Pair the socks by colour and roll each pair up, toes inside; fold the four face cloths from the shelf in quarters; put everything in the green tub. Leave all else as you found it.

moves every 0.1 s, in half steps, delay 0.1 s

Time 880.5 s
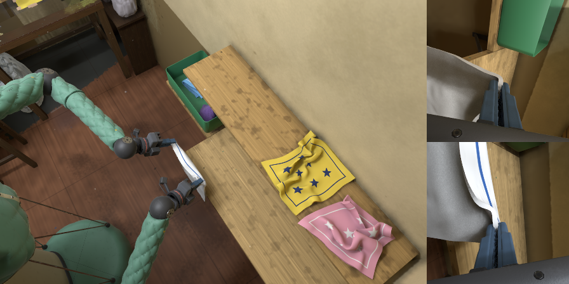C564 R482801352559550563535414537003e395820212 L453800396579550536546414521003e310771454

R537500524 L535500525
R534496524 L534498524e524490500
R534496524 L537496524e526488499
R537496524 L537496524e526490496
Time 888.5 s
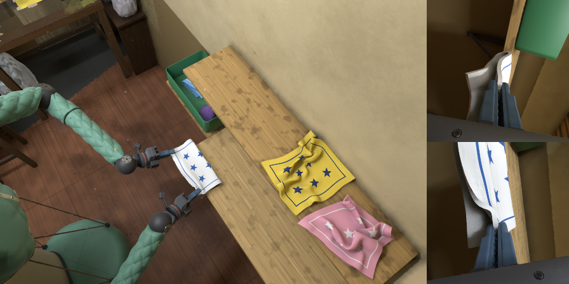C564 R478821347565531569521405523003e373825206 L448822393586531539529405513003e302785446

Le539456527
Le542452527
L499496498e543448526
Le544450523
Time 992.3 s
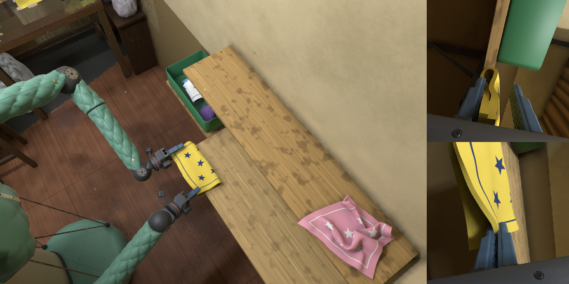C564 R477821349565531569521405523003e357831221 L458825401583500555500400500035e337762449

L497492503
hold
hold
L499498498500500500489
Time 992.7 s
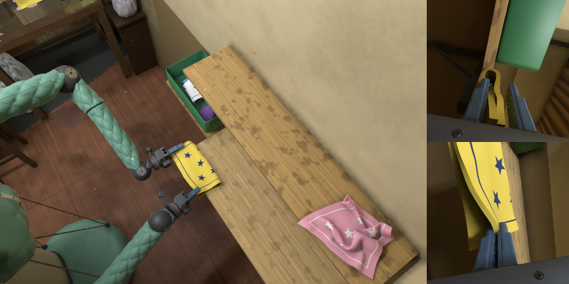C564 R477821349565531569521405523003e357831221 L458825401583500555500400500025e337761450

hold
L499496498
hold
hold
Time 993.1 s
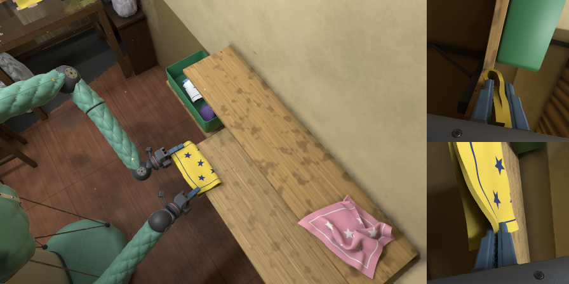C564 R477821349565531569521405523003e357831221 L458825401583500555500400500014e337761450

hold
L497496500500500500493
L497496500500500500493
L499498498500500500493
hold
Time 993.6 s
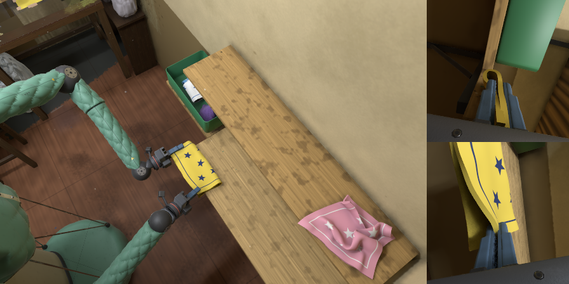C564 R477821349565531569521405523003e357831221 L458824402583500555500400500007e337761450

hold
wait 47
R499494498502500499510
R500492500
R501490502
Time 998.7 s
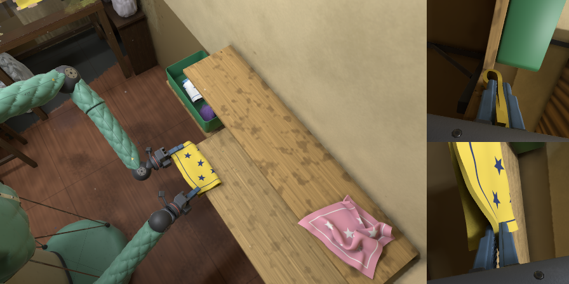C564 R477821349565531569521405523013e357831221 L458825401583500555500400500007e337761450

R501488502500500500507
R500490500
R500492500
hold
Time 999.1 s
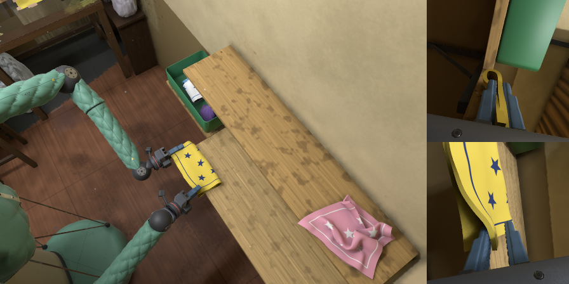C564 R478819349565531569521405523020e358831221 L458825401583500555500400500007e337761450

R500496497
R500498494
R503500492
R505500488
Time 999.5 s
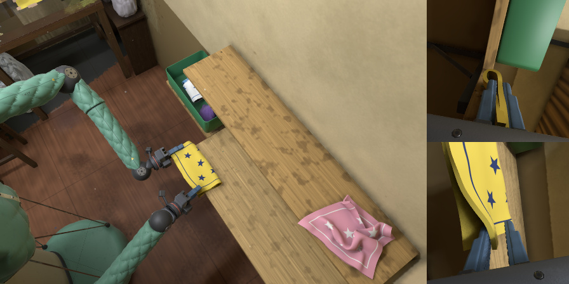C564 R478819349565531569521405523020e358831221 L458825401583500555500400500007e337761450

R507498483
R508498482e509498495
R511498480e510498494
R512498477e515496487
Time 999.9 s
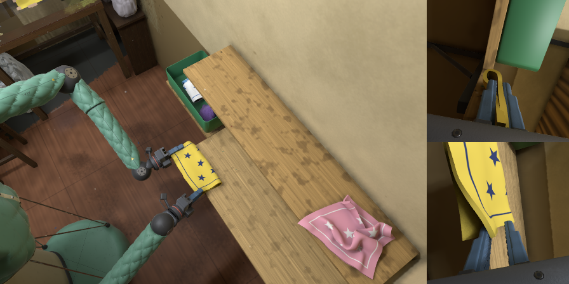C564 R480820345565531569521405523020e360831218 L458825401583500555500400500007e337761450

R512498474e520494480
R512498474e519492479
R513498473500502500503e519492479
R514494470e517492480
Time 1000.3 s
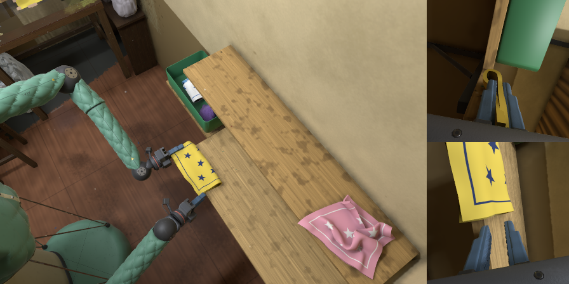C564 R483820340565531569521405523020e362829212 L458824401583500555500400500007e337761450

R517492467500502500505e517494480
R518488463500502500500e514494483
R519486460500504500500e511494482
R522482455500506500500e510494481
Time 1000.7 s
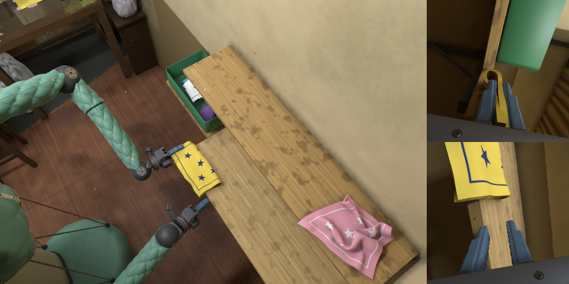C564 R487818332567531568522405522025e364828207 L458825401583500555500400500007e337761450

R522482455500506500505e510494484
R523484453500506500500
R523484453500506500503 L498496501
R526484454500506500500
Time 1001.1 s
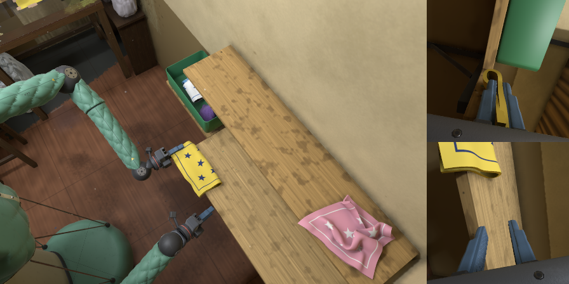C564 R492816324569531565523405522033e364826203 L458825401583500555500400500007e337761450

R530482453500506500503
R535482449500506500500e520490480
R538482443502506499503e520490480
R538482443502506499500
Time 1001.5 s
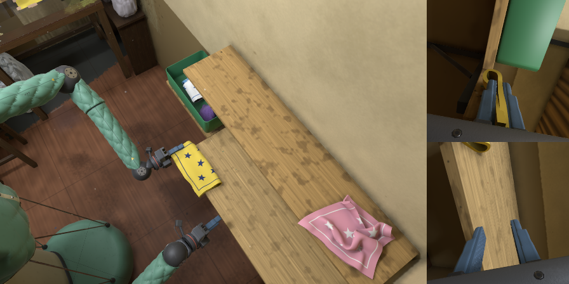C564 R500813311572531562524405520039e368823196 L458824401583500555500400500007e337761450

R540480442499508498500
R538480443
R538482443500506500505
R536484447500506500500e521486485
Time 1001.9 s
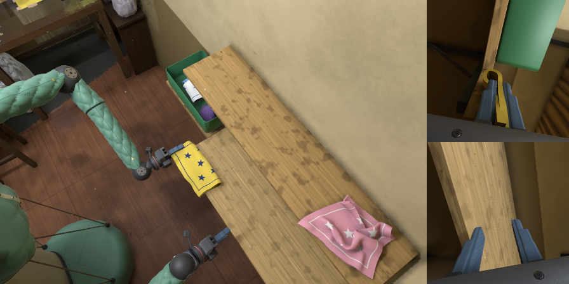C564 R508809301574531559524405520044e371820190 L458824401583500555500400500007e337761450

R535484452500506500503
R527484458500504500500
R522488465500504500503 L497498500
R516490476
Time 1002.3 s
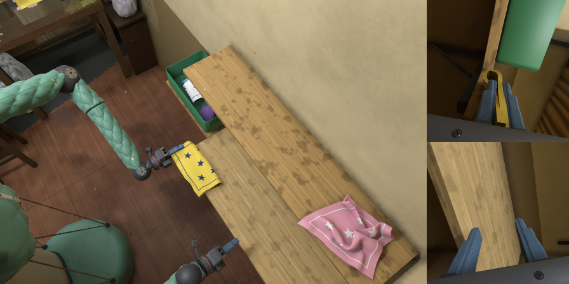C564 R515807290577531556525405518050e375816184 L458824401583500555500400500007e337761450

R508492485
R502494493500502500500
hold
hold
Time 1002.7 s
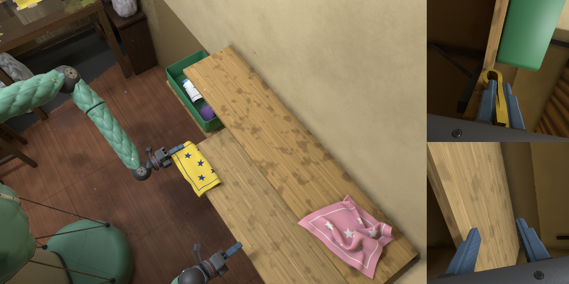C564 R517806288577531556526405518050e376815183 L458824401583500555500400500007e337761450

hold
hold
hold
R497496503
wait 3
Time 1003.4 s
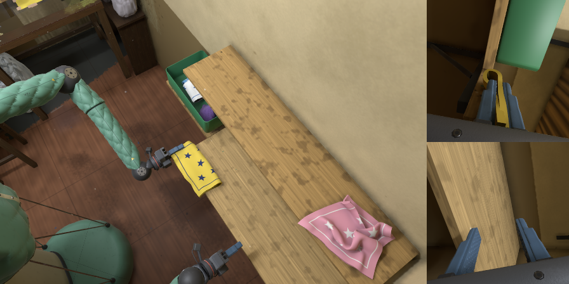C564 R517806288577531555526405518050e376816184 L458824401583500555500400500007e337761450

L497496500503500500500
L499494498505500503500
L499490498511500506500
L499486498515500508500
L500484497518500511500
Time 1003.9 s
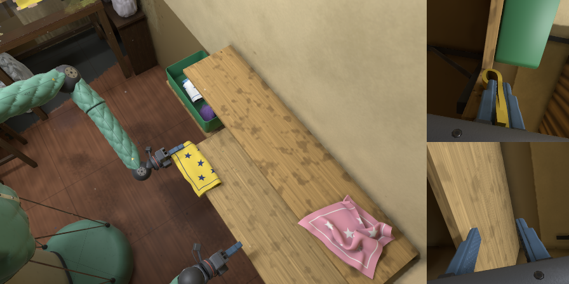C564 R517806288577531555526405518050e376816184 L458823401583500555504400493007e338760450

L500484494520500514500e524478500
L500480494524500516500
L503478495526500517500
R497496500 L503480495527500519500
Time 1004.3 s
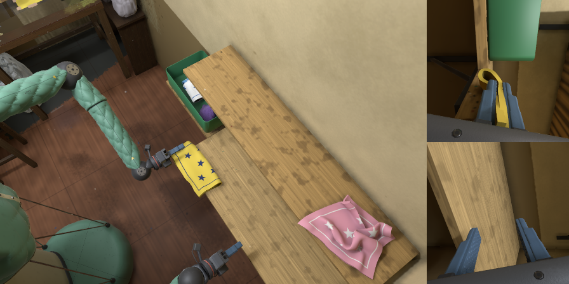C564 R517806288577531555526405518050e376816184 L459820400583500555516404477007e342755451

L502478493530500519500e529470496
L502478493530500519500e531468497
L505476493530500519500e530470495
L502482493530500519500e527474495
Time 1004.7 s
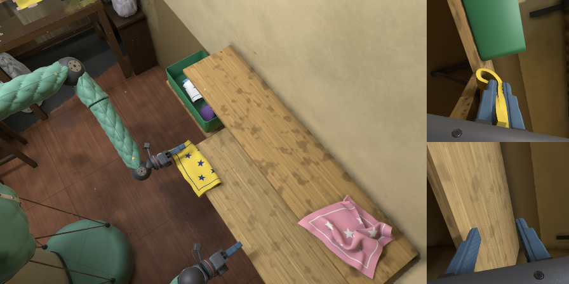C564 R517806288577531555526405518050e375816183 L460816399583500555527413459007e346750451

L503478492528500518500e529472494
L502482490526500517500
L505478490526500517500
L505480490527500519500
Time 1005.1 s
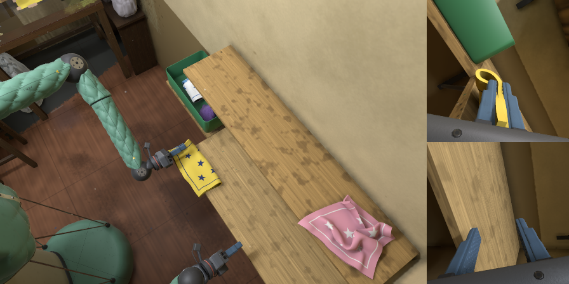C564 R517806288577531555526405518050e375816183 L461812396583500555539429441007e352742450

L505478488528500518500
L507478483528500518500e537470484
L507478483528500518500e538468483
L508476482530500519500
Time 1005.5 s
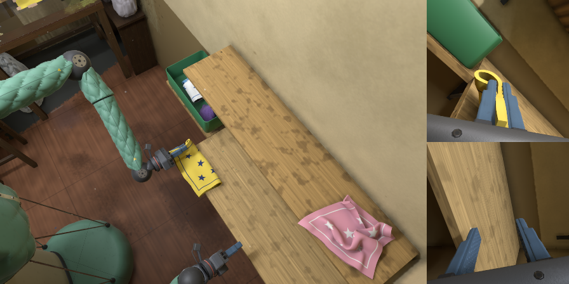C564 R517806288577531555526405518050e375816183 L463808393584500555547449428007e359735448

L507480481528500521500e522490486
L508480482528498521500e512504490
L508482482530498519500e518498487
L510482481530500519500e527486482
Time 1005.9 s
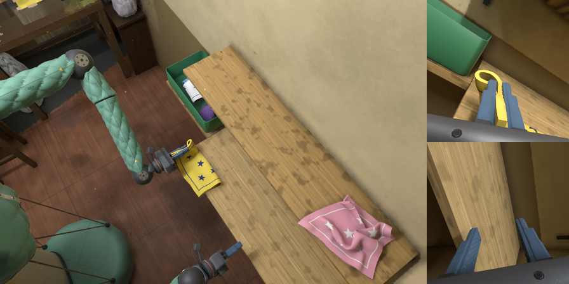C564 R517806288577531555526405518050e375816184 L465805390583500556554473420007e362733446

L510484478528502518500e523492483
L510490481528500518500e512508487
L507494481527500519500e515508484
L508494482526500517500e524492482
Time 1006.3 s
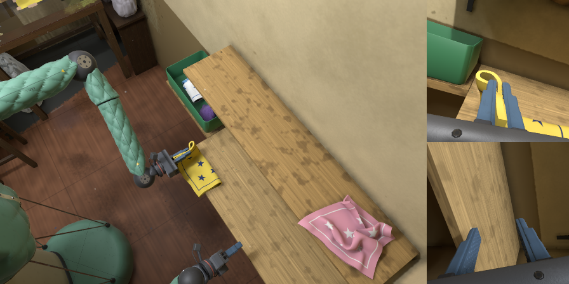C564 R517806288577531555526405518050e375816184 L468803385583500555555497417007e366732443

L508494482527500516500e520504480
L508498482526500517500e508520485
L506500482526500517500
L508498482526500517500
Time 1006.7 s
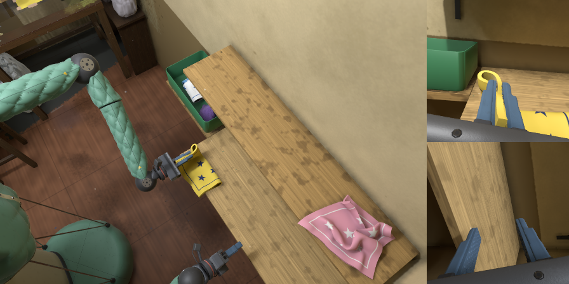C564 R517806288577531555526405518050e375816184 L470803381583500555554520418007e369733440

L510498481526500517500
L510500481526500517500e520506477
L507502481526500517500e508520485
L506504482524500516500e513516481
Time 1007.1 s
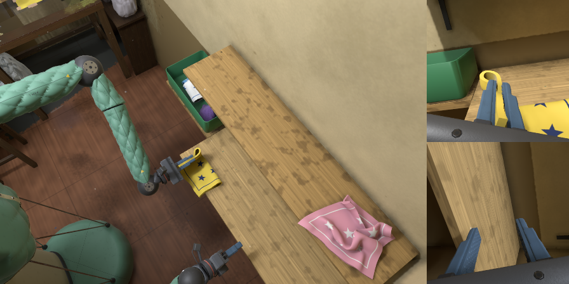C564 R517806288577531555526405518050e375816184 L473804377583500555550542424007e373733436

L508500482524500516500e523502475
L510500481524500516500e519508476
L509502479524500516500e508520482
L508504482523502514500e513514481
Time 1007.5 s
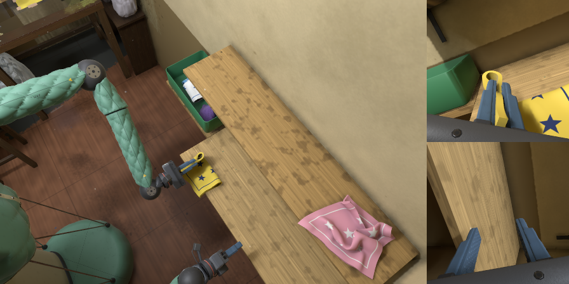C564 R517806288577531555526405518050e375816184 L475805374583500556545558432007e376733433

L510502481523502514500
L510504481523500514500
L511504480524500516500
L510504481522500516500e516510476
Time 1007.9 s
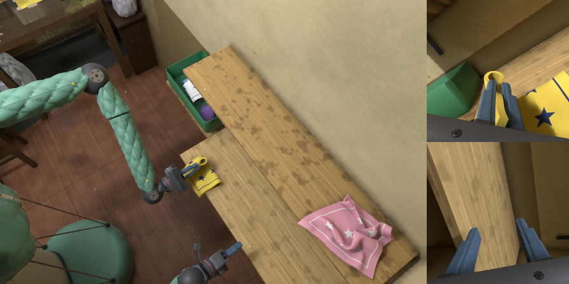C564 R517806288577531555526405518050e375816184 L478806369584500555536575445007e381733428

L509504479522500516500e506524482
L508510482522500516500e510526475
L513510481523500514500
L513514478523500514500
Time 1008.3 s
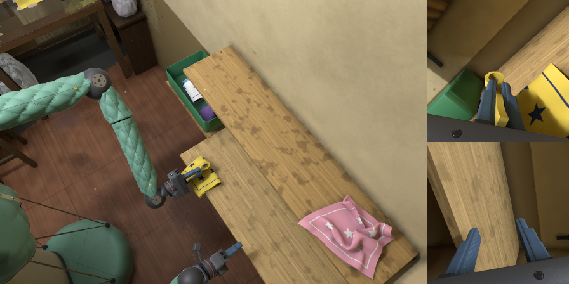C564 R517806288577531555526405518050e375816184 L480808365583500555529585456007e382735425

L512514477523500514500e516516470
L511512480520500514500e503532479
L509514479519500513500e506528476
L508512482518500511500
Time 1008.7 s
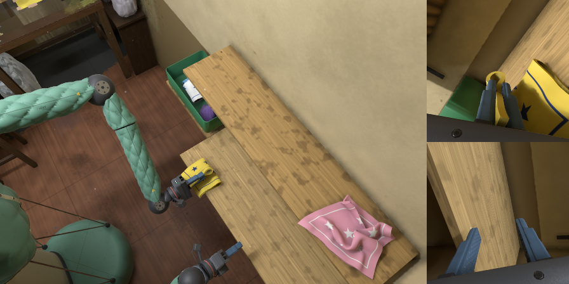C564 R517806288577531555526405518050e375816184 L483812360583500555518594473007e385739418

L508512485518500511500
L510510484515500511500
L510508484513500509500
L507508486513500509500
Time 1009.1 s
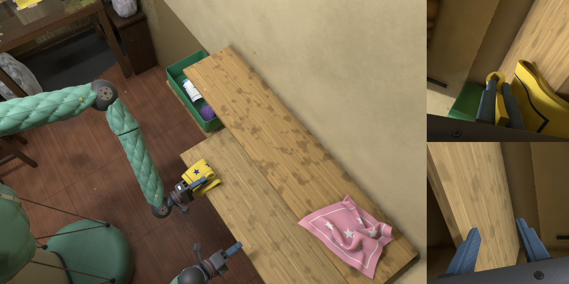C564 R517806288577531555526405518050e375816184 L486815357583500555511598483007e389739413

L507508486513500509500
L505508488513500509500
L505508488512500508500
L502506490508500506500
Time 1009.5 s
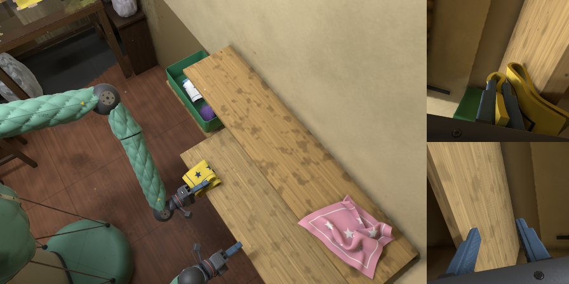C564 R517806288577531555526405518050e375816184 L488818354583500555504600493007e391739409

L500502494505500503500
hold
hold
hold
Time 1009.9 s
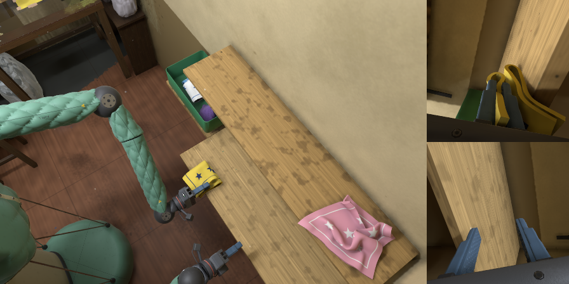C564 R517806288577531555526405518050e375816184 L488818353583500555503600496007e392739408

hold
hold
L497496503
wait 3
L500498500
L503498497
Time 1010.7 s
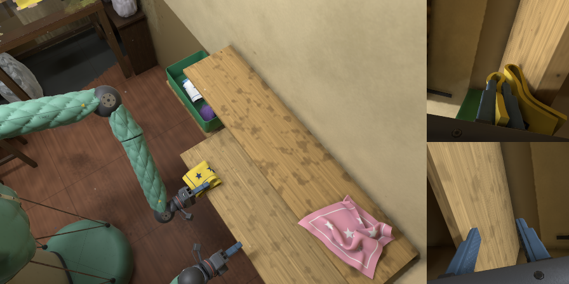C564 R517806288577531555526405518050e375816184 L488818353583500555503600495007e392739408

L505496496
L504496499500500500505
L503494500
L500492500500500500504
